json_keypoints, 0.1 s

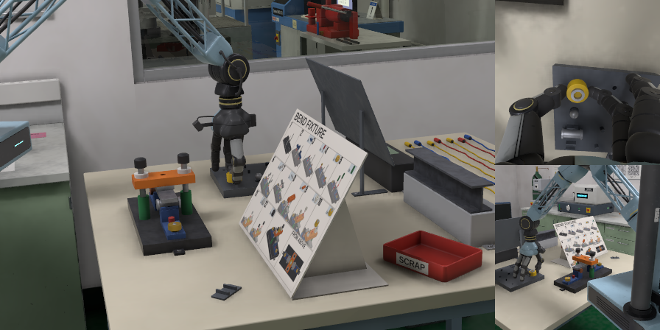R 704 270 52, 0 0 -100, -36 93 0, 33, tips 0 -30 175, 30 94 176, 0 27 178, -30 95 176. Base. Camera 1009 -1709 642, -13 95 -27, 99 12 -4
{"arm": {"points": [704.2, 270.5, 171.7, 713.8, 245.6, 51.7, 694.4, 295.2, 51.7], "thumb": [0.0, -29.6, 175.2], "index": [30.3, 93.9, 176.0], "middle": [0.0, 27.1, 178.2], "ring": [-30.3, 95.0, 176.4]}, "base": [0.0, 0.0, 0.000]}

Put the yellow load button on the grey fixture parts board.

{"arm": {"points": [704.5, 270.4, 167.8, 711.6, 252.1, 47.8, 697.4, 288.6, 47.8], "thumb": [0.0, -25.6, 173.7], "index": [30.3, 94.0, 175.9], "middle": [0.0, 19.6, 176.2], "ring": [-30.3, 94.8, 176.5]}, "base": [0.2, 0.0, 0.000]}
